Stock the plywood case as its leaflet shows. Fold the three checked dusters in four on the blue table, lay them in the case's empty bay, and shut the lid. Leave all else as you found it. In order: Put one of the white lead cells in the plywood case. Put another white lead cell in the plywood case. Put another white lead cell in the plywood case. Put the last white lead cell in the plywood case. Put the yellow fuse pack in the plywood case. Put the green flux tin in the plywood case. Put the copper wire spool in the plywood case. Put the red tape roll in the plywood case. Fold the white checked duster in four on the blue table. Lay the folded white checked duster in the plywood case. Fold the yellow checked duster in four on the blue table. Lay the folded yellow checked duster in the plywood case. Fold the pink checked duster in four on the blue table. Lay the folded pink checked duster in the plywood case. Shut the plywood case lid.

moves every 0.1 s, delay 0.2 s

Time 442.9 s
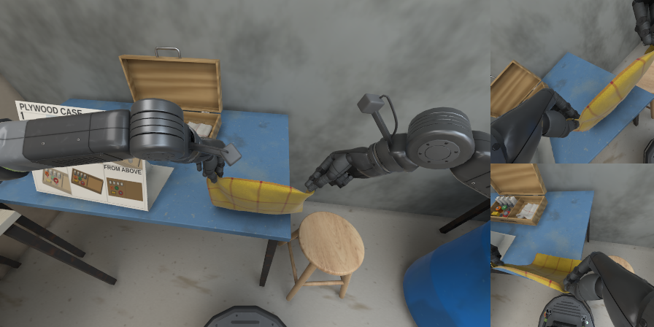C547 R539588318434570473513546588000t517542625i525548625m508549626r490543556l478542551e630563264 L482590326498600496465495406000t515458625i524450626m504450626r487453621l472451609e395546296 E500542

R498520491 L498521491
R499521493 L499521492
R499521493 L499521493
R499513496 L499513496
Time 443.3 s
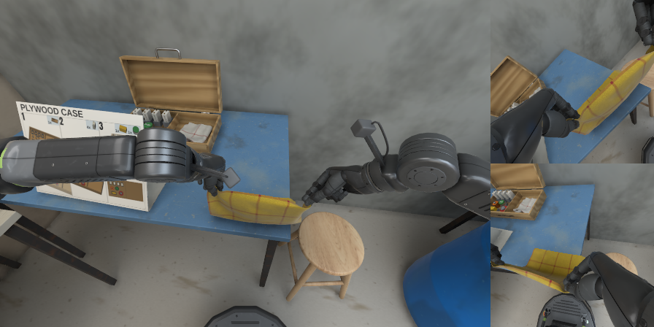C546 R538597315433570473513546588000t517542625i525548625m508549626r490543556l478542551e631564261 L481599323498600495465495406000t515458625i524450626m504450626r487453621l472451609e394551296 E500542

R499504498
L499500499
hold
hold
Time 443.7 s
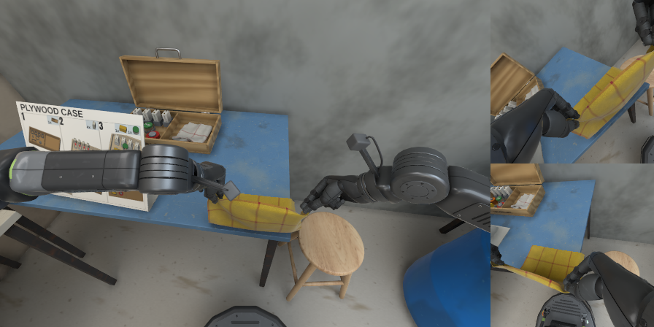C546 R538601314434570473513546588000t517542625i525548625m508549626r490543556l478542551e632565259 L481603322498600496465495406000t515458625i524450626m504450626r487453621l472451609e394555295 E500542

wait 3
R499499499
hold
hold
R498506501 L499507500496497501500
R497513502 L498514502493494502500
R497518504 L498519503491492503500
R499517505 L498518505491492503500e509503507
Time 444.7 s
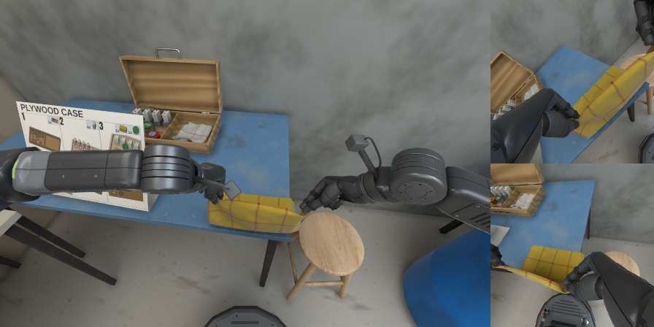C546 R538603314434570473513546588000t517542625i525548625m508549626r490543556l478542551e631565259 L481605322498600492468492406000t515458625i524450626m504450626r487453621l472451609e394555296 E500542

R500515508 L499515507493493502500
R501514511 L500513510495495501500
R501513513 L501512512496496501500
R501513513 L501512513496496501500
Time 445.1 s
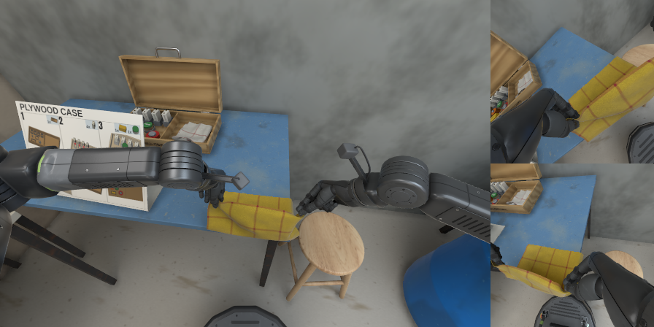C546 R538610316434570473513546588000t517542625i525548625m508549626r490543556l478542551e630568260 L481612324496598481478481404000t515458625i524450626m504450626r487453621l472451609e397557298 E500542

R502513513 L501512513496495501500
R502513512 L501511512496495500500
R502513513 L501512512496495500500
R501513513 L501512513496496500500
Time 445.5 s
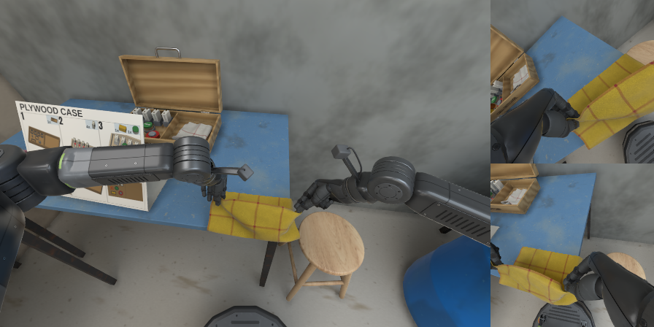C546 R538615322434570473513546588000t517542625i525548625m508549626r490543556l478542551e629571262 L481617329496597475484474405000t515458625i524450626m504450626r487453621l472451609e401559300 E500542

R501512513 L501512512496496501500
R501512512 L501511512496496501500
R501512512 L501511512496495500500
R501513512 L500511512495495500500
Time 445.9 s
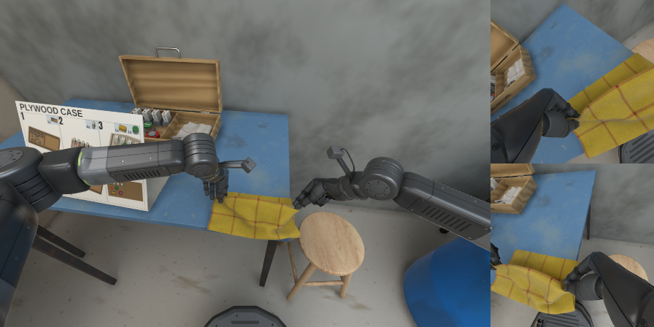C546 R539621327434570473513546588000t517542625i525548625m508549626r490543556l478542551e627574264 L482622334497595469490469406000t515458625i524450626m504450626r487453621l472451609e404562302 E500542

R502513513 L500511512495496500500
R501512513 L501511512496496500500
R501512513 L501511511496496500500
R501513513 L501511511496495500500
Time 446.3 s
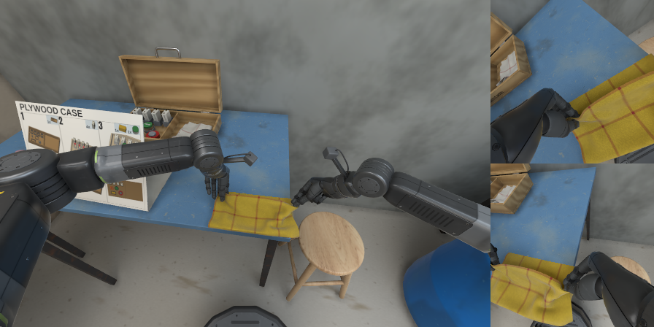C547 R540626333433570473513547588000t517542625i525548625m508549626r490543556l478542551e625577267 L483627339499592462495462408000t515458625i524450626m504450626r487453621l472451609e408564303 E500542

R501513513e494504507 L500511512495496500500
R501512512 L500510511496496500500
R501507508 L500506507497497500500
hold
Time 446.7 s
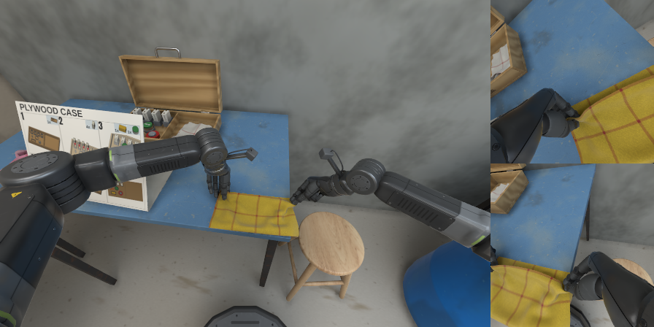C546 R541632338433570473513547588000t517542625i525548625m508549626r490543556l478542551e622580269 L483632343501590456501456410000t515458625i524450626m504450626r487453621l472451609e412567305 E500542

hold
L499499499
hold
hold
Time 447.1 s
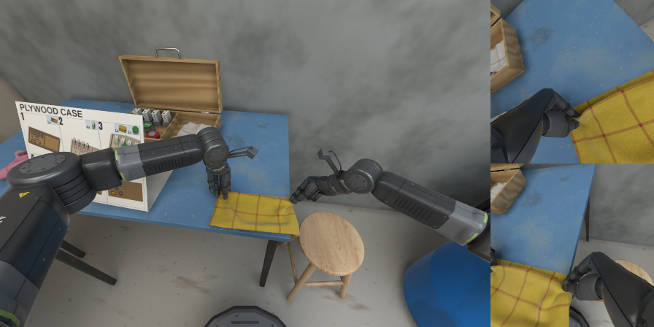C546 R541633340433570473513546588000t517542625i525548625m508549626r490543556l478542551e621580270 L484633344502589454503454411000t515458625i524450626m504450626r487453621l472451609e414568305 E500542

hold
R499498500 L499497501
R500498500t499513495i498497499m498496496r500499502l500499501 L500495502t502486494i496508496m501502497r500497501l500496500
Rt498499498i499506500m499506498r500498506l501498505 Lt501500498i497498499m500494499r500490501l499492500
Rt498489500i499513501m500513500r500497506l501498506 Lt501509500i499489500m500490499r500486500l500489500
R499498499t498486500i500511500m499513500r500499507 Lt502510500i499486500m500489500r500488500l500488500
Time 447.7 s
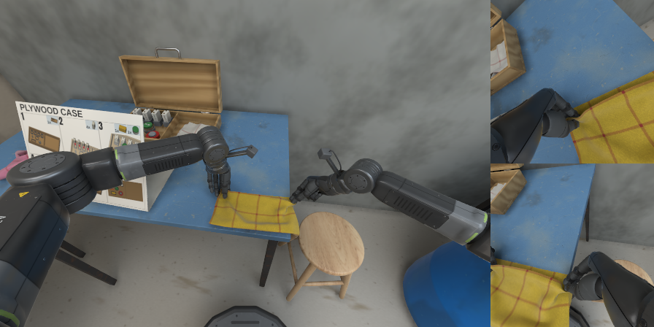C546 R541633340434570473513546588000t517543625i525549625m508549626r490542556l478542551e621580271 L484632345502589454503454411000t515458625i524450626m504450626r487452621l472450609e415567305 E500542

Rt498487501i500509500m499510501 Lt502510500i499489498l501493500
Rt499495500m499503500r500501503l500500502 Lt500504500i499494499m500497500l500496500
Rt500499500r500500502 Li500499500
Rt500501500r500500501l500500502 Lt500499500i500500501l500499500
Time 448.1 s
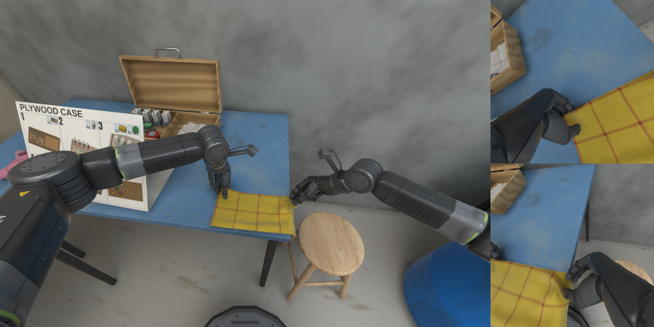C546 R541633340433570473513546588017t515530624i524562626m506564625r490540564l479540557e621580270 L484632345502589454503454411016t515469624i521439625m504438625r487437622l472437609e415567305 E500542

Rt500501500 Lt500499500
Rl500499501
hold
hold
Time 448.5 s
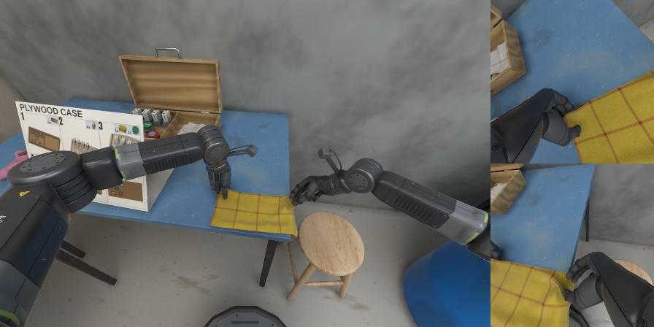C546 R541633340434570473513546588019t515530624i524563626m506564625r490540566l478540559e621580270 L484632345502589454503454411017t515469624i521437625m504438625r487437622l472435609e415567305 E500542

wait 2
L499499499
R501498501 L498498503
R504497504 L495496510
R506495506 L493494515
R507494506 L492493516e503493503
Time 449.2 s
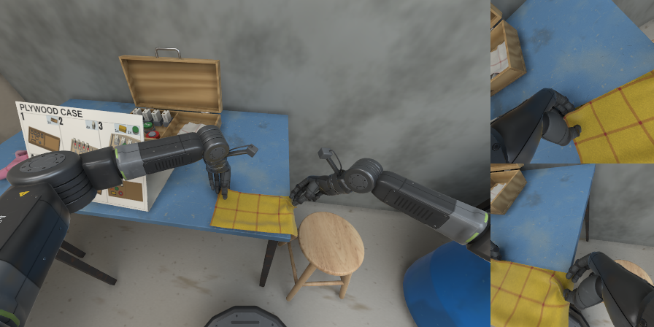C546 R541633340434570473513546588019t515530624i524563626m506564625r490540566l478539560e621580270 L483632346502589454503454411017t515469624i521437625m504438625r487437622l472435609e415567305 E500542

R508494505502500500500 L492491514501500500500
R510494503505499500500 L490487513503500500500
R511493500509497501500 L487482508504500500500
R512493497514495502500 L483478504506499500500
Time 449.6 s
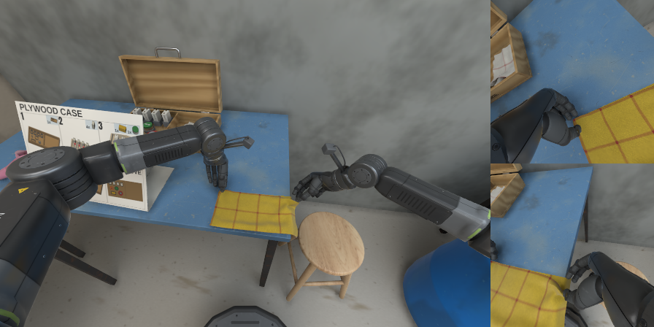C547 R544631342433570474513546588019t515530624i524563626m506564625r490540566l478539560e621579270 L481629352502589455503455411017t515469624i521437625m504438625r487437622l472435609e416565306 E500542

R512493495516495502500 L480475499508499501500
R511494494517495501500 L477476494508499501500
R510494494514496501500 L474476487507499500500
R508496494510497501500 L469479480507499500500
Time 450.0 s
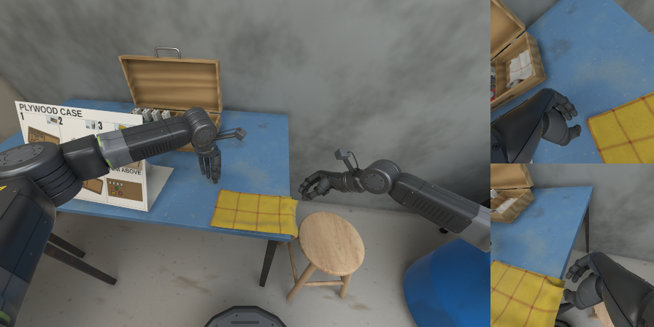C547 R549629342433572482508531595019t515530624i524563626m506564625r490540566l478539560e626577264 L475622354502592462504461408017t515469624i521437625m504438625r487437622l472435609e410561304 E500542

R506497495507498501500 L465481474507499500500e460489474
R505498495506498501500 L462483469506499500500e458489469
R504498495506498501500 L461483466506500500500
R504498494506498501500 L462484465506500501500
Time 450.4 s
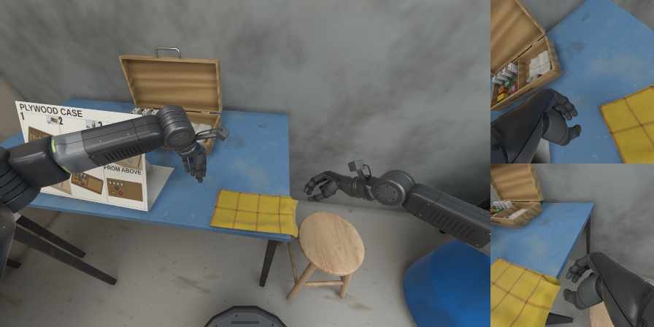C546 R553628341433574490503516599019t515530624i524563626m506564625r490540566l478539560e629575258 L464614348502596472505471404017t515469624i521437625m504438625r487437622l472435609e396557297 E500542

R505498494506498501500 L462483467506500501500
R505498495506499501500 L461484468506499501500
R505499494506498501500 L461483469506499500500
R504500493507497501500 L459482471506499500500
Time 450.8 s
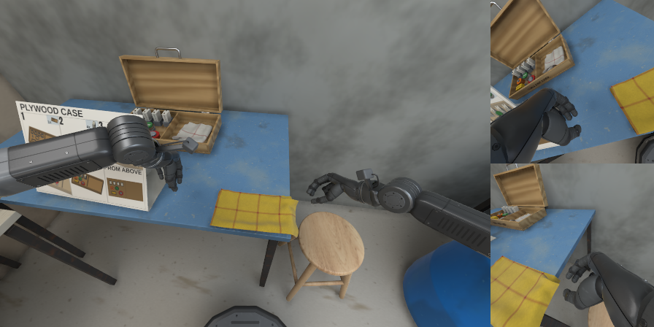C546 R555628339432574494500508600019t515530624i524563626m506564625r490540566l478539560e631574254 L449608336501598480506480402017t515469624i521437625m504438625r487437622l472435609e380554281 E500542

R505500492509497501500 L458481474506500501500
R506501491510497501500 L457481477507499501500
R506501491510497501500 L456480479508499501500
R507502491510497501500 L455480480508499500500
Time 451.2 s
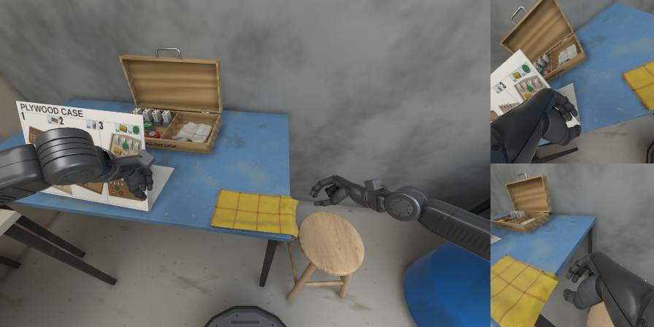C546 R557628337432573499497498600019t515530624i524563626m506564625r490540566l478539560e633572251 L433601325501599489507489401017t515469624i521437625m504438625r487437622l472435609e368552261 E500542

R505501493508498501500 L465484485505500500500
R504501496505499500500 L480491491
L495498498500500501500
hold
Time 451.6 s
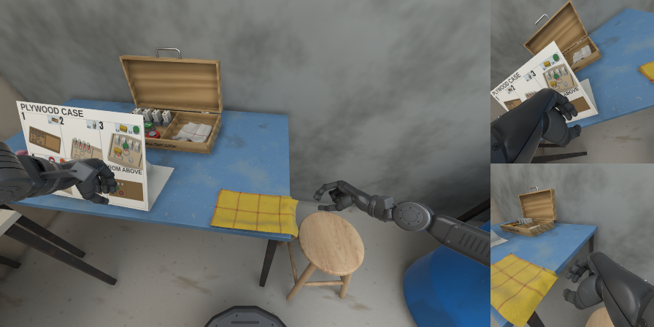C546 R560628335431572506493485599019t515530624i524563626m506564625r490540566l478539560e634572246 L416594318501600500508500400017t515469624i521437625m504438625r487437622l472435609e363550236 E500542

hold
hold
hold
L500500501
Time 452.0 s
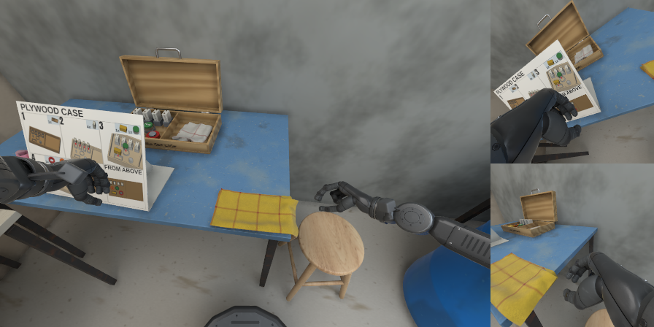C546 R560628334431572507493483598019t515530624i524563626m506564625r490540566l478539560e634572245 L415593317500600500508500400017t515469624i521437625m504438625r487437622l472435609e362550234 E500542

hold
hold
L501500501
hold
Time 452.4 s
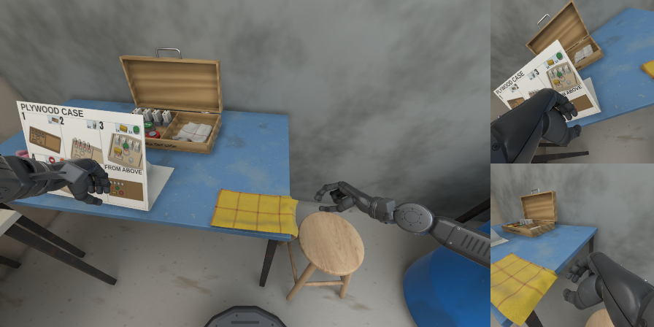C546 R560628334431572507493483598019t515530624i524563626m506564625r490540566l478539560e634572245 L415593317500600500508500400017t515469624i521437625m504438625r487437622l472435609e362550235 E500542

hold
hold
Rt500496501i500506502m500502501r500500501
Rt500483503i500519503m500513503r500498512l501499504
Rt500470501i498533500m499523503r498512541l501501526
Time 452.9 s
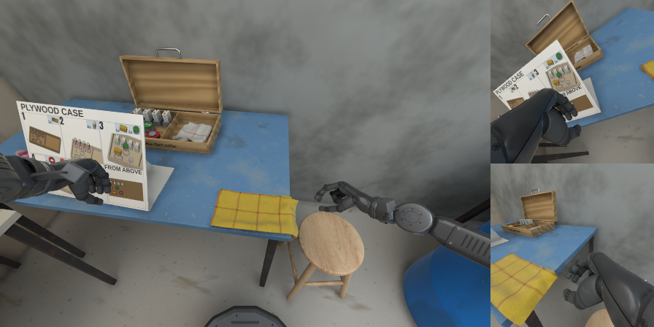C546 R560628334431572507493483598019t515530624i524563626m506564625r490540566l478539560e634572245 L415594317500600500508500400017t515469624i521437625m504438625r487437622l472435609e363550235 E500542

Rt500465498i497533497m498534500r497539552l497524546
Rt500475496i498522496r497564537l492559537
Rm499517497r500546514l493561513
Rm500508498r501522500l497535497
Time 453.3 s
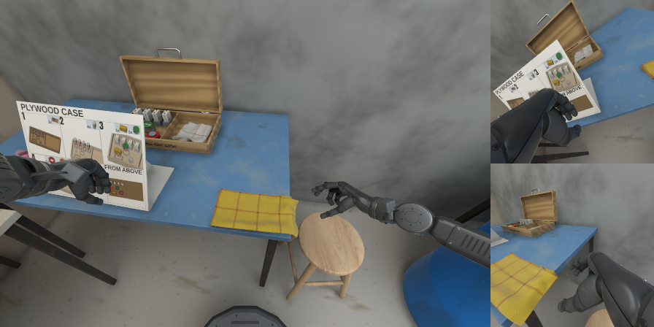C546 R560628334431572507493483598077t515501626i522596627m505589629r488553609l479541590e634572245 L415594317500600500508500400017t515469624i521437625m504438625r487437622l472435609e363550235 E500542

Rr500511498l500511495
R499500500501499501500t500502501i500497501m500499499r500502498l500499500
R498501498506497501500t500508502i500492501m500492500r500493499l500494503
R497504495512496501500t500512501i500489500m500489500r500489500
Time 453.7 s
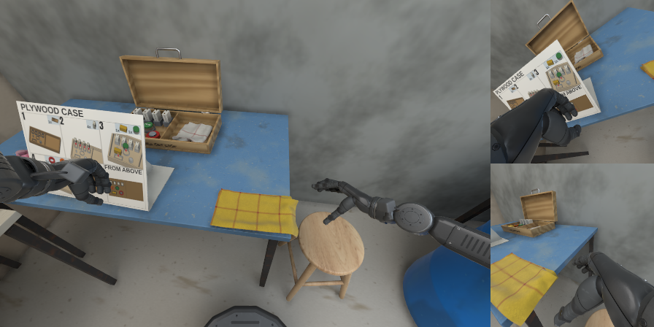C546 R560628334431572507493483598096t515488623i521605625m504606626r488601622l472600604e634572245 L415594317500600500508500400017t515469624i521437625m504438625r487437622l472435609e363550235 E500542

R497505494516495502500t500512500m500488500r500488500l501490504e489538475
R497505494517495502500i500495498m500489500r500488500
R498504495518495502500i500493500m500488500r500495500
R498505494518495502500t500504499i500494500m500495500r500496500l500496500
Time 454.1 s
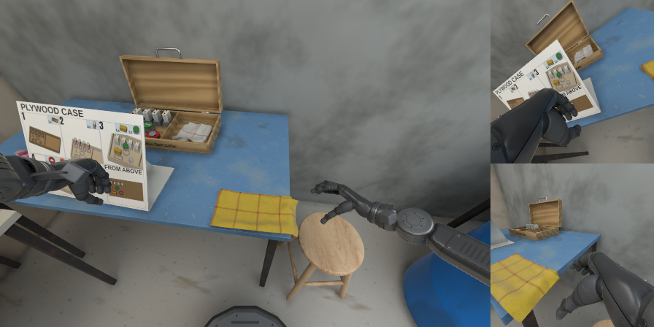C546 R559630333429569513488470595079t514500626i521592626m504594625r488592622l472593608e632581239 L415594318500600500508500400017t515469624i521437625m504438625r487437622l472435609e363550235 E500542

R498506494517495502500i500495500m500496500
R498506494517495502500t500505500i500496500
R498505495518495501500t500504500
R497505495518495501500t501500500i500499500
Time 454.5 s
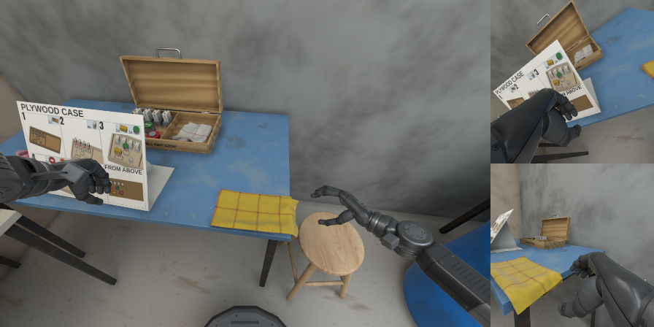C546 R558631331426563524483448584064t515506625i521585625m504585625r488584622l473585609e622600229 L415594318500600500508500400017t515469624i521437625m504438625r487437622l472435609e363550235 E500542

R496506495517494502500t501505500i500497500m500498500
R496506495516494502500t500502500i499500500m500499500e475522500
R496506496517494502500t500504500i500498500m500499500e477518503
R495506496517495502500t500499500i500501500m500501500
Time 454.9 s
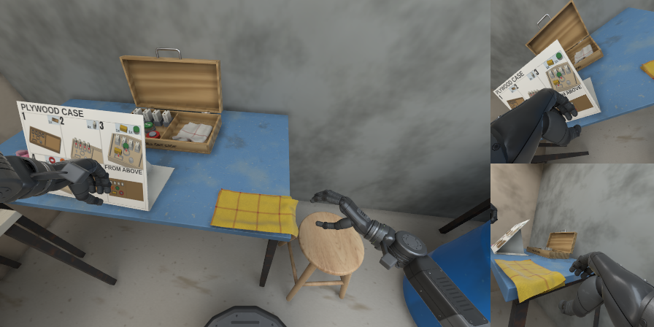C546 R557633329423554533479429568058t515509625i521582626m504583626r488583622l473585609e609613224 L415594318500600500508500400017t515469624i521437625m504438625r487437622l472435609e363550236 E500542

R494506497517495502500t500499500
R493507497516495502500
R492507497516494502500
R492507498516494502500
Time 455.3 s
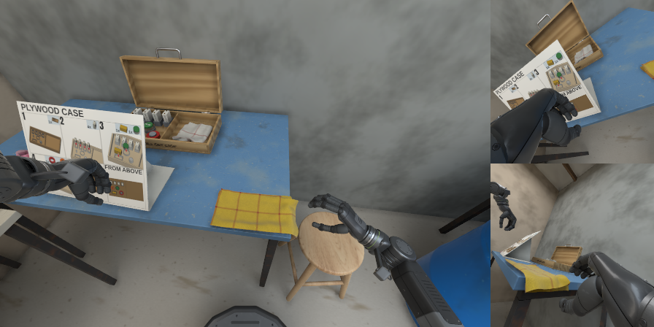C546 R554635327419544539477415548056t515511625i521582626m504583626r488583622l473585609e599620225 L415594318500600500508500400017t515469624i521437625m504438625r487437622l472435609e363550235 E500542

R491506498517494501500
R490506498516495501500
R488504499513496501500
R485503501508497501500 L500499500
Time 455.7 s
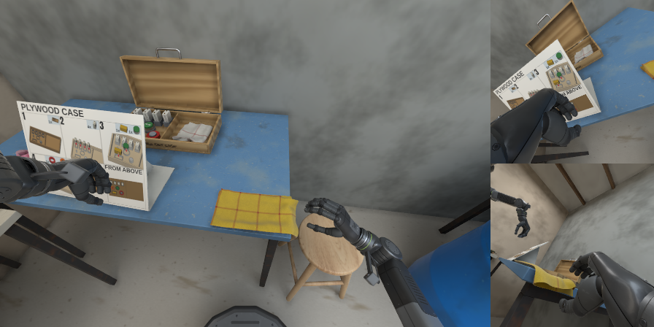C546 R551638326415533541476406525057t515511624i521582626m504583626r488583622l473585609e592624231 L415594318500600500508500400017t515469624i521437625m504438625r487437622l472435609e363550235 E500542

R482501502504498500500e493503506
R480500503e494503503
R478499503e493503501
R479499503
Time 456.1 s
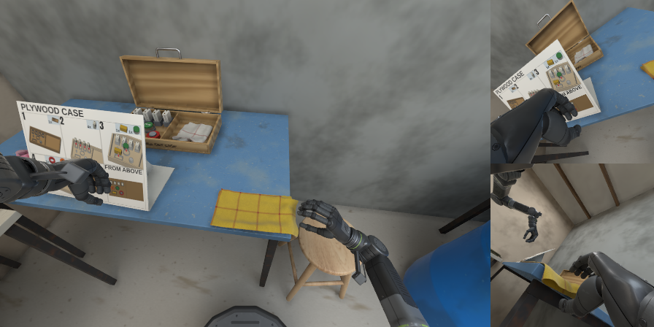C546 R545639326413526541476403511057t515511624i521582626m504583626r488583622l473585609e587626235 L415594317500600500508500400017t515469624i521437625m504438625r487437622l472435609e363550235 E500542

R486499502
hold
hold
hold
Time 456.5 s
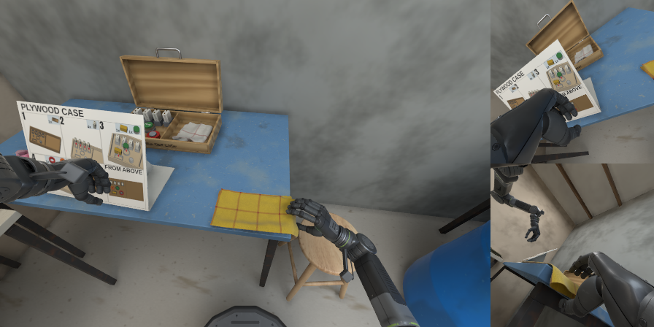C546 R537638327413526541476403511057t515511624i521582626m504583626r488583622l473585609e584627236 L415594317500600500508500400017t515469624i521437625m504438625r487437622l472435609e363550235 E500542

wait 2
R502501501
hold
R502500501
hold
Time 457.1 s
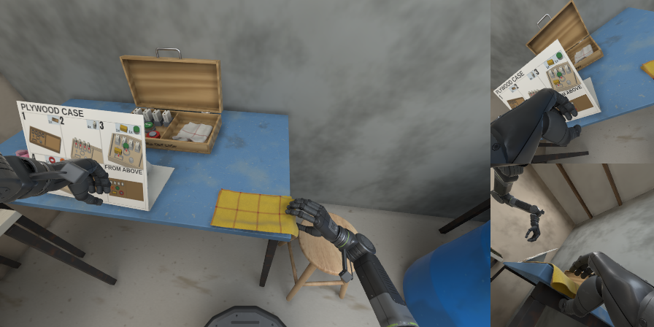C546 R537639327413526541476404511057t515511624i521582626m504583626r488583622l473585609e584627236 L415594317500600500508500400017t515469624i521437625m504438625r487437622l472435609e363550235 E500542

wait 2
R501498500t500505500i500495500m500495500r500495500l500495500
R502496500
R503495500t500505500i500495500m500495500r500495500l500495500
R503495500t500504500i500495500m500495500r500495500l500495500
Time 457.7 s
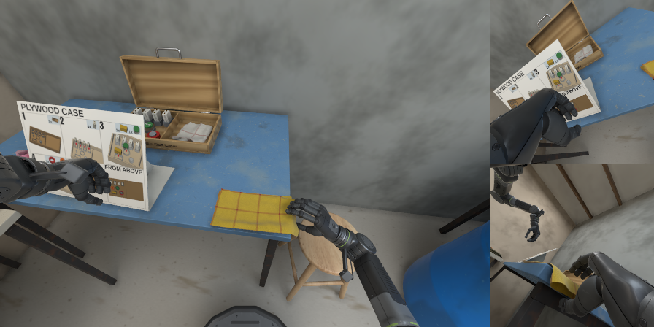C546 R537638327413526541476404511052t515513625i521580626m504580626r488581622l473582609e584627236 L415594317500600500508500400017t515469624i521437625m504438625r487437622l472435609e363550235 E500542

R502496500t500504500i500494500m500495500r500495500l500495500
R502496500t500504500i500494500m500494500r500495500l500495500
R502497500t500504500i500494500m500494500r500495500l500495500
R502497500t500504500i500494500m500494500r500495500l500495500
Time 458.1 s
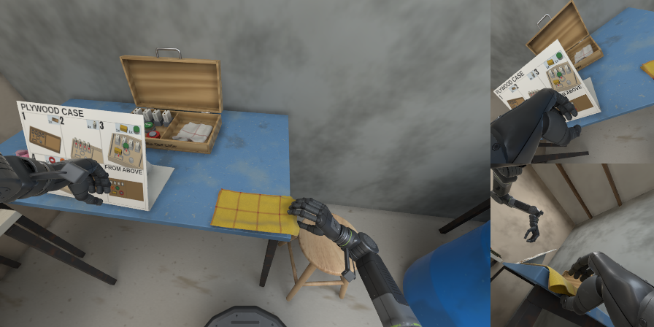C546 R538637327413526541476404511040t515518625i521573626m504574626r488574622l473576609e585627235 L415594317500600500508500400017t515469624i521437625m504438625r487437622l472435609e363550235 E500542

R502497500t500505500i500494500m500494500r500495500l500495500
R502497501t500505500i500494500m500494500r500495500l500495500
R502497501t500505500i500494500m500494500r500495500l500495500
R502497500t499505500i500494500m500494500r500495500l500495500
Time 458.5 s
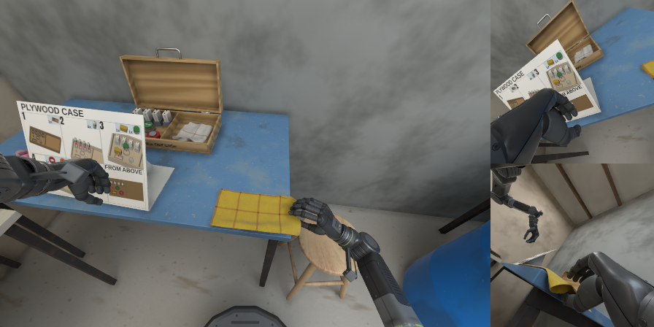C546 R539636327413526541476404511027t515524625i521565626m504566626r488568622l472569609e586627235 L415594317500600500508500400017t515469624i521437625m504438625r487437622l472435609e363550235 E500542

Rt499505500i500494500m500494500r500495500l500495500
R502498500t500505500i500494500m500494500r500495500l500495500
R502498500t500506500i500493500m500494500r500495500l500495500
R502498500t500506500i500493500m500494500r500495500l500495500
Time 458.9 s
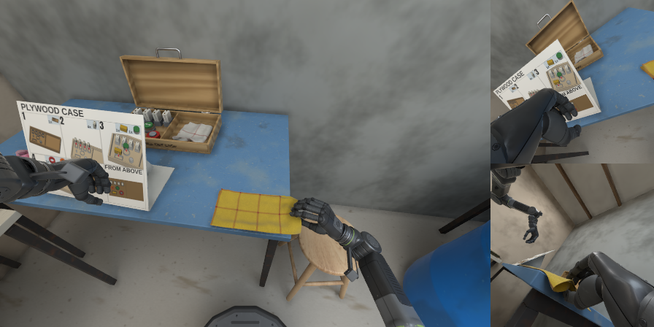C546 R539635327413526541476404511013t515530625i521558626m504558626r488561622l472563609e586627234 L415594317500600500508500400017t515469624i521437625m504438625r487437622l472435609e363550235 E500542

Rt500506500i500493499m500494500r500495500l500495500
Rt500506499i500494498m500494499r500495500l500495500
Rt500507499m500495499r500495500l500495500
Rt500504499i500498500m500498499r500494500l501494500
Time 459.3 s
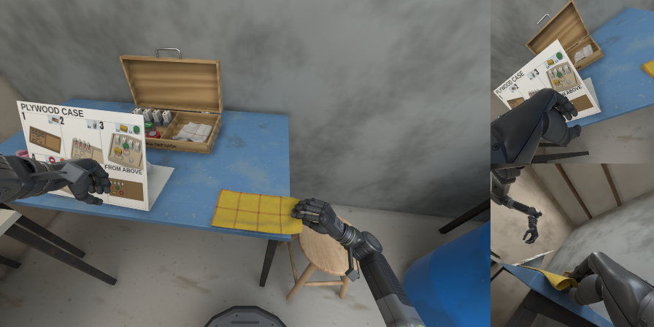C546 R540634327413526541476404511001t515535625i521550626m504551626r488555622l472556609e586627234 L415594317500600500508500400017t515469624i521437625m504438625r487437622l472435609e363550235 E500542

Rt501513496i499493497m500496497r500494500
Rt502521492i498488495m500493496
Rt503527489i498486494m500491495
Rl500499500
